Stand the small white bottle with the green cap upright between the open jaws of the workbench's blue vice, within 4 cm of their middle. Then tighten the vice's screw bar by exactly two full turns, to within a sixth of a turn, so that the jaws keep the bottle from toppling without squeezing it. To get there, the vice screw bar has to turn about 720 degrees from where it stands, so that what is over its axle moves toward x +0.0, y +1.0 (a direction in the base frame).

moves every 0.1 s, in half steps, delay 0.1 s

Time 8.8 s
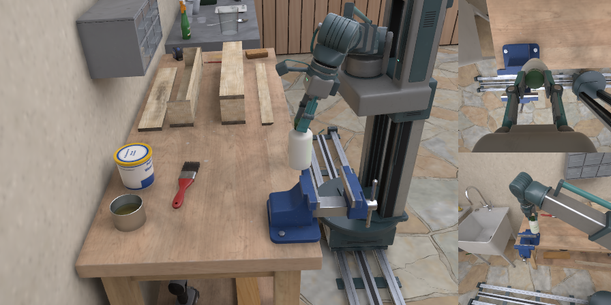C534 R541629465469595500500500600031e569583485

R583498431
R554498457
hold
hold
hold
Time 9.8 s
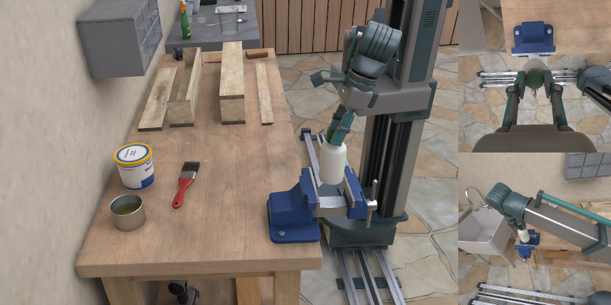C534 R555633454469595500500500600031e579588476

R507580496
R505564497
R504546500
R502530499
hold
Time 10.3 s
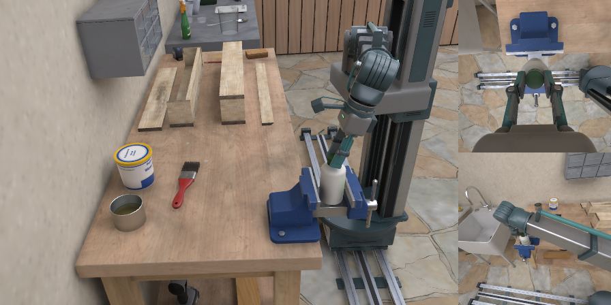C534 R556647453469595500500500600031e580599476

hold
hold
hold
R500500500500500500524
hold
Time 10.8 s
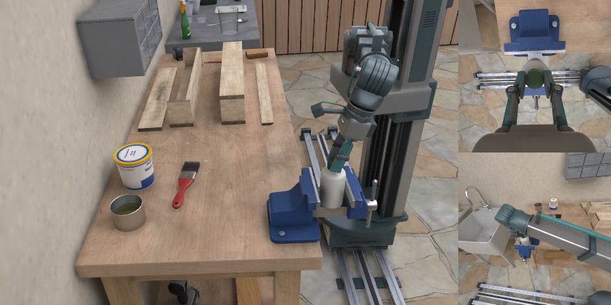C534 R556649453469595500500500600031e580600476

hold
hold
hold
hold
R505494502499500507500
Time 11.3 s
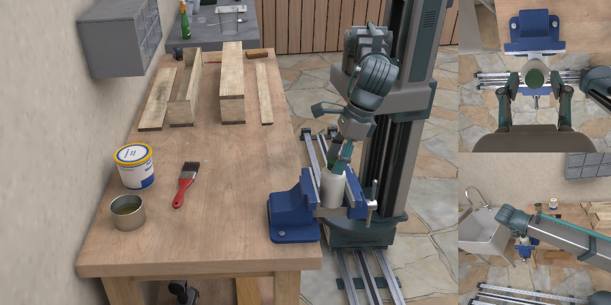C534 R556649453469595500500500600056e580600476

R517480502499500519500
R535472506500500532500
R558468509499500544500
R572478515500500550500
R583490518501500555500
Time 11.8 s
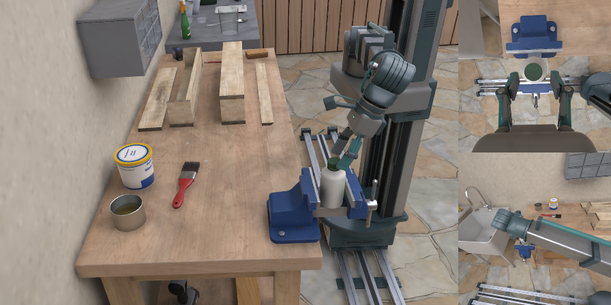C534 R561645454454589500500500600056e595601478

R587506521501500555460
R584518520501500555460
R582530521500500553460
R577540519500500553500
R572550519500500553460
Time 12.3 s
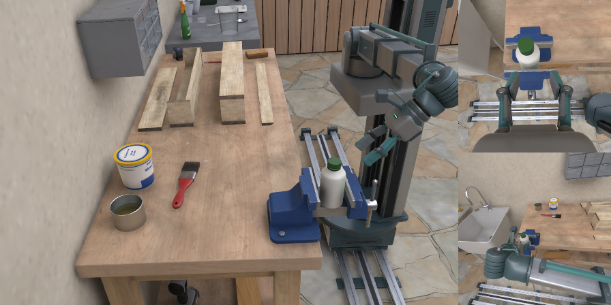C534 R578647457425566500500500600045e624616482

R565558519501500555461
R555568517501500555500
R545576516501500555500
R533582514500500553500
R520586512500500553500
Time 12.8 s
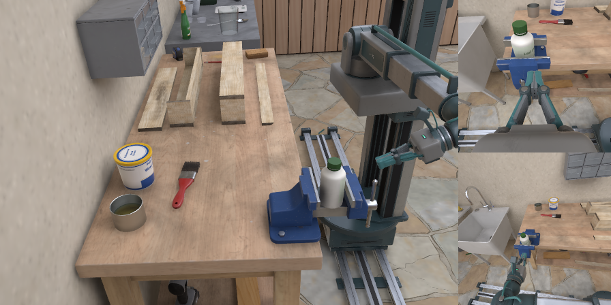C534 R589659461406534500500500600000e642643486

R509582509499500551500
R500572504499500548500
R497554502500500537500
R496532500501500522500
hold
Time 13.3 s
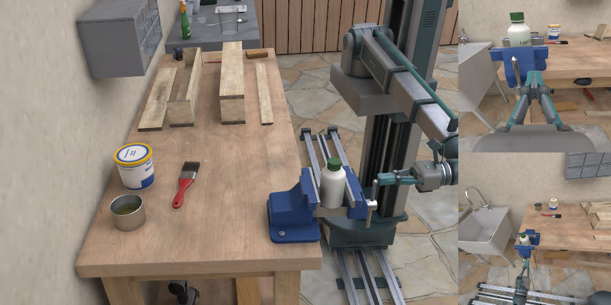C534 R591673462400503500500500600000e645669487

hold
hold
hold
R482500501500500500500
R465498499
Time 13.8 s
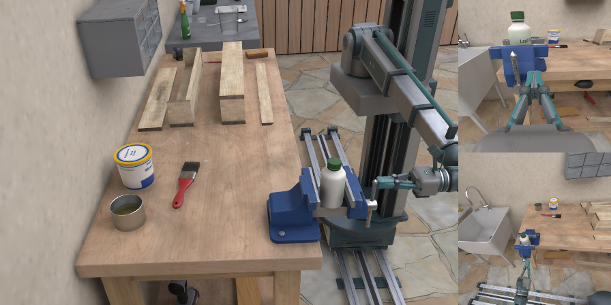C534 R590674462400500500500500600000e644670487

R456494495
R461490487
R476486477
R488484466
R493484451
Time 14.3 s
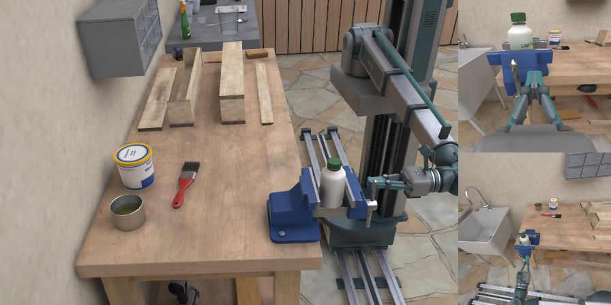C534 R583673459400500500500500600000e639669484

R497488437
R498502426
R497520412
R498554410
R499584420
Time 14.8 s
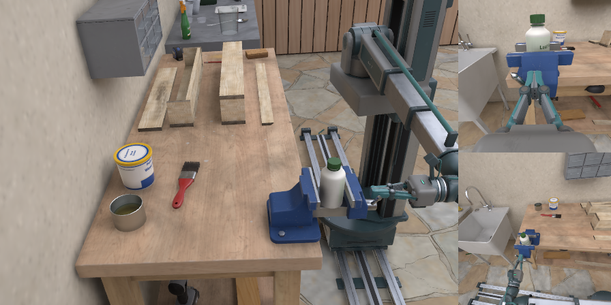C534 R583674447400500501501500600000e638670471

R498612451
R499624489
R500618537
R500604573
R498564604
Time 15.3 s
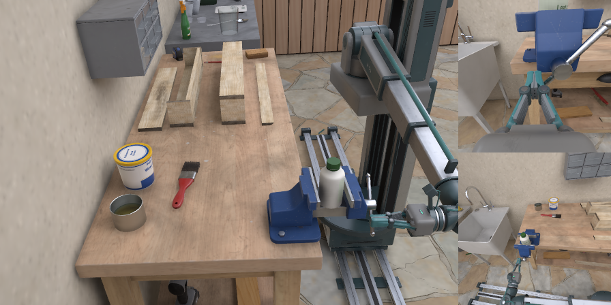C534 R582694445400499500500500600000e638688469

R497514623
R497466618
R498430608
R498394567
R498378526
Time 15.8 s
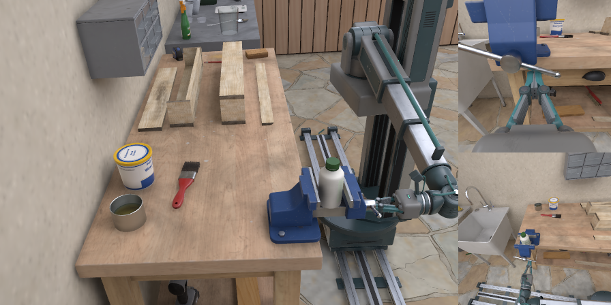C534 R582689464400500499499500600000e637683489

R497384474
R497392437
R499432402
R498480380
R499528382
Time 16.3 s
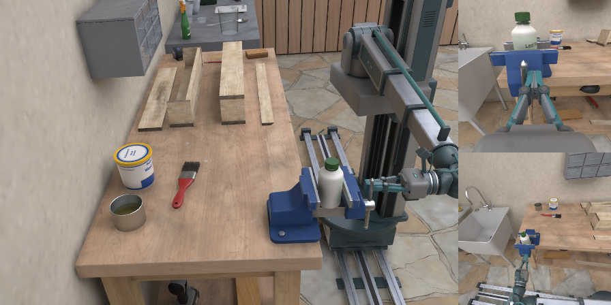C534 R581673454400501501501500600000e637669478

R499564391
R498602426
R499624466
R499624519
R498614558
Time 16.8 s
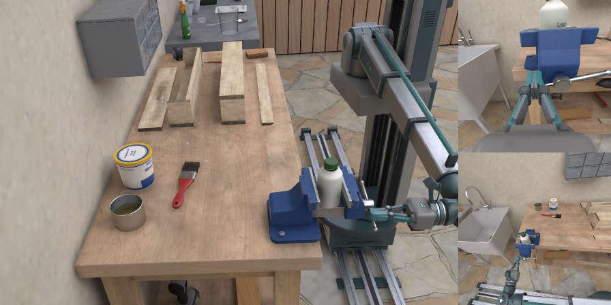C534 R581687442400499500500500600000e637683466

R499586592
R497540618
R499486622
R498448616
R498406583
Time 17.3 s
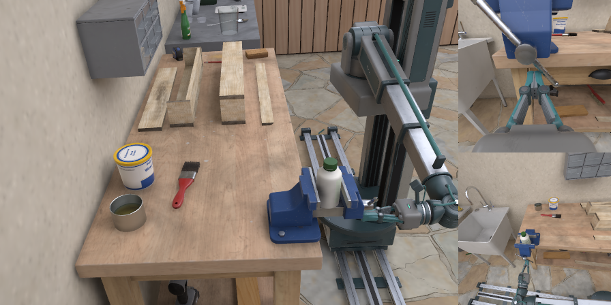C534 R581695460400500499499499600000e636688485

R497384545
R497388504
R498398476
R499422462
R500454454
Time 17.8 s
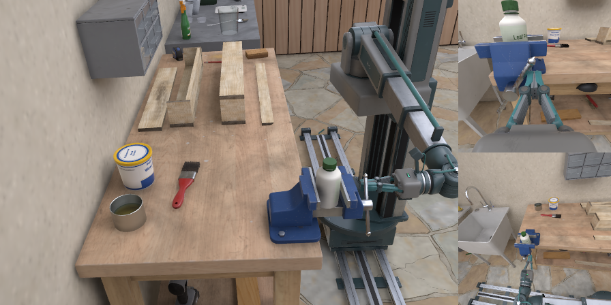C534 R580675463400501500500500600000e636670487

R499474462
R503486476
R517496490
R539502504500500500540
R570504507500500500540
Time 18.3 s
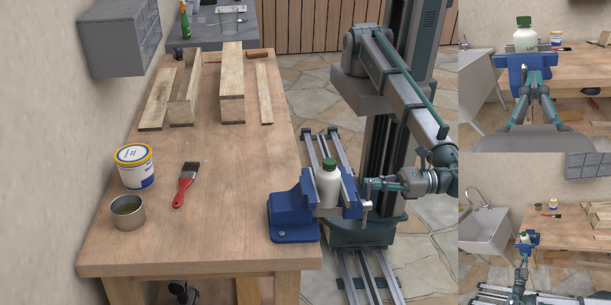C534 R582672458400500500500500600000e638668482

R598502508500500500540
R609502503500500500540
R608500502500500500540
R578500500500500500540
R543500499500500500540
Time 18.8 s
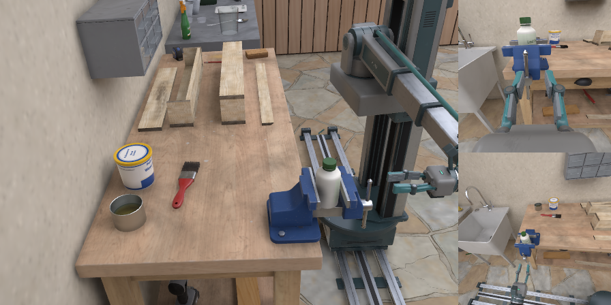C534 R601672459400500500500500600050e654668483

R516500500500500500540
R503500501500500500531
R500500500
hold
hold
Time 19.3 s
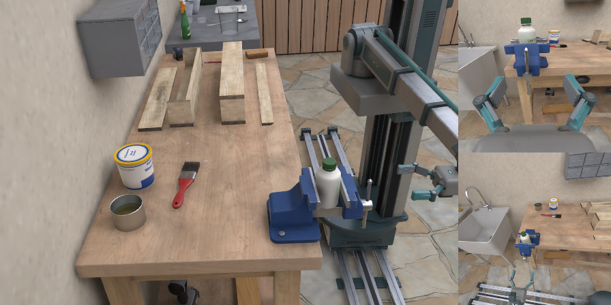C534 R603672459400500500500500600095e656668483

hold
hold
hold
hold
hold
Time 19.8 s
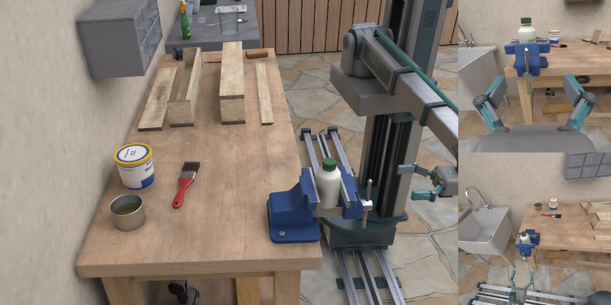C534 R603672459400500500500500600095e656668483

hold
hold
hold
hold
hold
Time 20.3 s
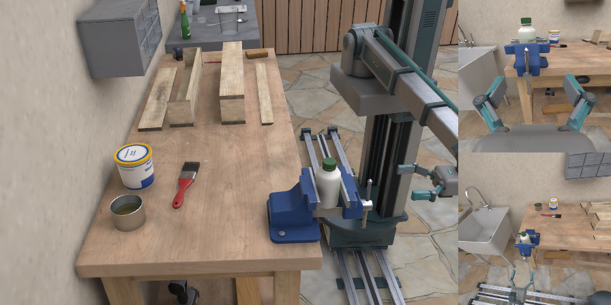C534 R603672459400500500500500600095e656668483

done
